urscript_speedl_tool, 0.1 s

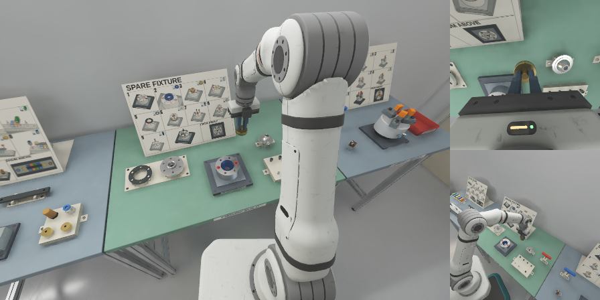R 69 521 575, 0 100 0, 96 0 29, 15. Camera 1489, 0 76 65, 100 0 0

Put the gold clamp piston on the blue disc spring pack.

speedl(in_tool([-0.178, -0.144, -0.029, 0.00, 0.00, 0.00]), a=5)
rq_move(237)
